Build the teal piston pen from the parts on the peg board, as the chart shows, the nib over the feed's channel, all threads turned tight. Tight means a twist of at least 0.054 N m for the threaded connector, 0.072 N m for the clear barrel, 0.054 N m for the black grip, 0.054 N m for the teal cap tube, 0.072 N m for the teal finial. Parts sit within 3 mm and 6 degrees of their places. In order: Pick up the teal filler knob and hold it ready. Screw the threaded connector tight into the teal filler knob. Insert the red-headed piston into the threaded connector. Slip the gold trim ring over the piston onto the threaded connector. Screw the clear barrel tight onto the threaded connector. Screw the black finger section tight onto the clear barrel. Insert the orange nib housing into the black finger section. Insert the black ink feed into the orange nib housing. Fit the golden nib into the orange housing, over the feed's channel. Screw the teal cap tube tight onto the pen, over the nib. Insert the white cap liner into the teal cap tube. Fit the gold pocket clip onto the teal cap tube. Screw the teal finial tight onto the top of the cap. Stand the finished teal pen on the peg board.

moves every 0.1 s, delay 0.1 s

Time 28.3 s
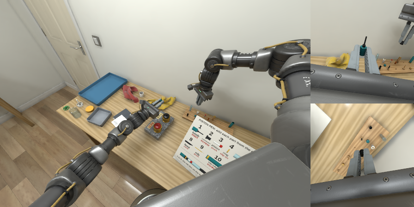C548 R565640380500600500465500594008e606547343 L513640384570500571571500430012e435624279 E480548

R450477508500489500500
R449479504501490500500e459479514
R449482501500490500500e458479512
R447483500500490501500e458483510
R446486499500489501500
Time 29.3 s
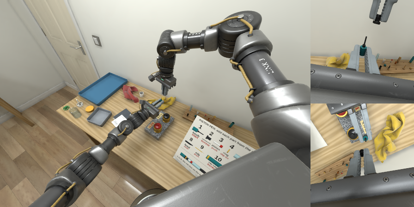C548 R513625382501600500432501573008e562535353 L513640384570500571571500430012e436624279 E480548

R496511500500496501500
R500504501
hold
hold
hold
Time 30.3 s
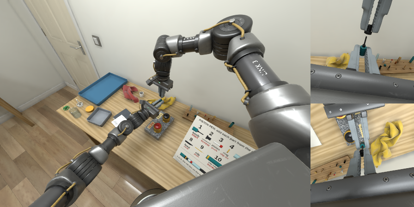C548 R511630382500600500423500564008e560538353 L513640384570500571571500430012e435624279 E480548

R499508499500489500500
R500509500500490500500
R500508500500490500500
R500505500500490500500
R500503500500490500500
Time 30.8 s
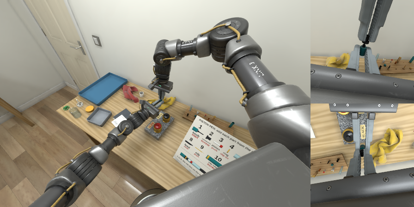C548 R511634382500600500412500548008e559539353 L513640384570500571571500430012e435624279 E480548

R500502500501491500500
R500502500501494500500
R500503500500502500500
R500502500500523500500
R500501500500544500500
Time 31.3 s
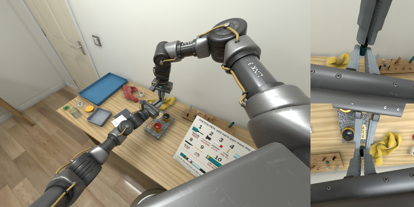C548 R511635382500600501414500552008e559540353 L513640384570500571571500430012e435624279 E480548

R500501499500555500500
R501500499500556500500
R500500499500557500500e501502500
R500500499500557500500
R500500499500557500500e499499500
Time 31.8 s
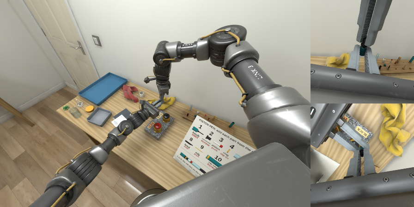C548 R511635382500600501500499600008e561543354 L513640383570500571571500430012e435624279 E480548

R500500499500557500500e499499500
R500500500500556500500e500499500
R500501499500556500500e499501500
R500500500500556500500e499500500
R500501500500556500500e499500500
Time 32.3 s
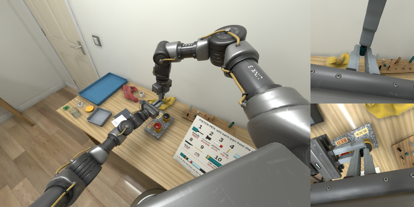C548 R511635382500600500587500550008e561544354 L513640383570500571571500430012e435624279 E480548

R500500500500557500500e499499500
R500500499500557500500
R500500499500556500500e499500500
R500501500500556500500
R500501500500557499500e498500500
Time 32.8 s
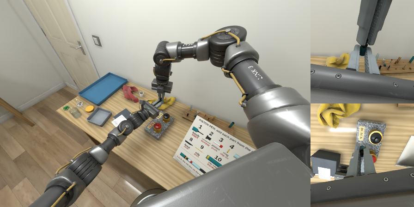C548 R511635382500600501587501450008e561544354 L513640384570500571571500430012e435624279 E480548

R500501500500558500500e498500500
R500500500500557500500e498499500
R500500500500556500500e499499500
R500501500500556500500e499500500
R500501500500556500500e499500500
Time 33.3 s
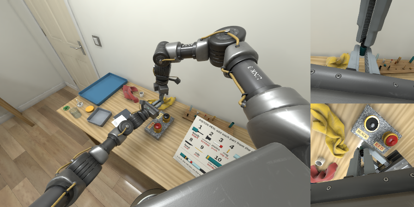C548 R511636382500600501500501400008e560544354 L513641384570500571571500430012e435624279 E480548

R500500500500557500500e500501500
R500500500500557500500e500500500
R500501500500557500500e499500500
R501501500500557500500
R501501499500557500500e501502500
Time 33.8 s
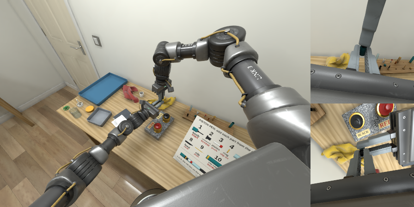C548 R511636382500600501413500450008e561545354 L513640384570500571571500430012e435624279 E480548

R501501500500553500500
R500500500500533500500
R500500500500513500500
hold
hold
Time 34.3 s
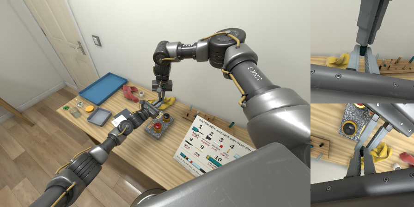C548 R511635382500600500400500499008e561546354 L513640384570500571571500430012e435624279 E480548

R500501499500500500510
R500501499500500499509
hold
hold
R500499500500496500500
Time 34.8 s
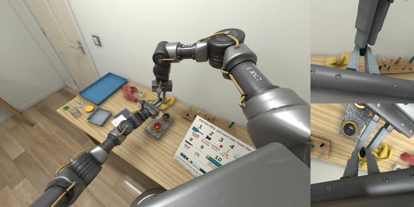C548 R511636382501600500400501499017e561546354 L513640384570500571571500430012e435624279 E480548

R500499500500476500500e499491499
R500499500500455500500
R499499500500446500500
R499500500500445500500
R500500500500443500500e496486498
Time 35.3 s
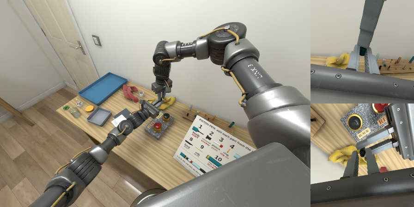C548 R511635382500600501421501439017e560542354 L513640384570500571571500430012e435624279 E480548

R500500500500444500500
R500499499500443499500
R500499499500443499500e498495499
R500499500500444500500e501499500
R500500500499443500500e500500500
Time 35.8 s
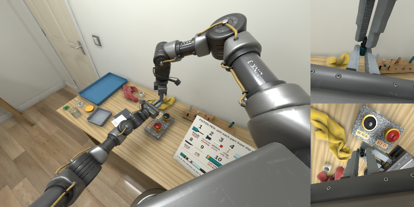C548 R511635382500600501513501401017e558537353 L513640384570500571571500430012e435624279 E480548

R500500500500443500500e499503501
R500500500500443500500
R500500500500444500500e500499500
R499500499500444499500e498501500
R500499500500443499500e500501500
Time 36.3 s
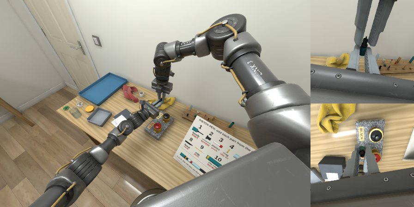C548 R511636382500600500596500472017e557537353 L513640384570500571571500430012e435624279 E480548

R500499500500443500500e501500500
R500500500500443500500
R500500500500444500500e501500500
R500499500500443500500e503501500
R501500500500443500500e503501500
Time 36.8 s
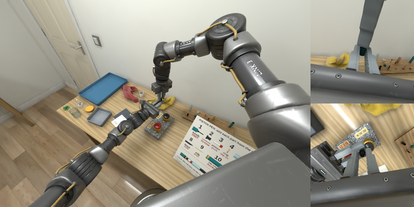C548 R511635382500600501572499569017e558537353 L513640384570500571571500430012e435624279 E480548

R500500500500444500500e499499500
R500500500500447499500e499500500
R500499499500467499500
R500500499500488500500
hold
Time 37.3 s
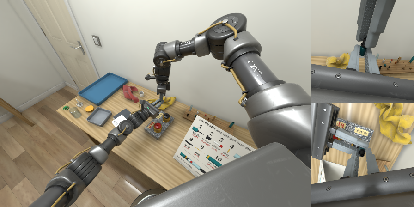C548 R511635382500600501509499600017e558536353 L513640384570500571571500430012e435624279 E480548

R500500500500500500483
hold
hold
hold
R500500500500504500500
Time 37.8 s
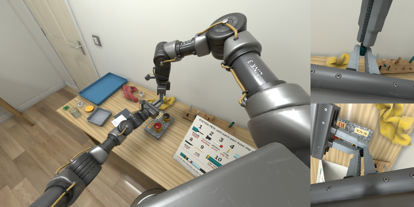C548 R511635382500600501509499600008e557536353 L513640384570500571571500430012e435624279 E480548

R500500500500523500500
R500500500500544500500
R500500500500554501500
R500500500500557501500
R500500500500557500500
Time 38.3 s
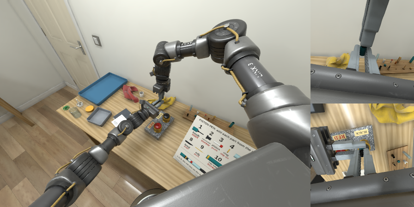C548 R511635382500600500575500566008e560542353 L513640384570500571571501430012e435624279 E480548

R500500500501556500500e502508501
R500500500501556500500e501501500
R500500500500557500500
R500500500500557500500e499500500
R500500500500557500500
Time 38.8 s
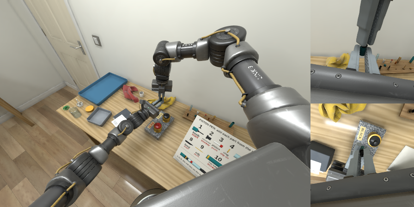C548 R511635382500600500595500469008e561544354 L513640384570500571571500430012e435624279 E480548

R500500500501556500500e499499500
R500500500500557500500e500500500
R500500500500557500500e499499500
R500500500500557500500e499498500
R501500500500556500500e499499500
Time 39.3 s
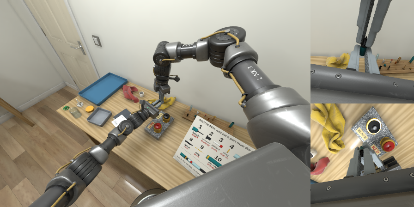C548 R511636382500600500521501402008e561544354 L513641384570500571571500430012e435624279 E480548

R501500500500557500500e499500500
R500500500500557500500e500501500
R500500500500557500500e500500500
R500500499500557500500e500501500
R500500499500556500500
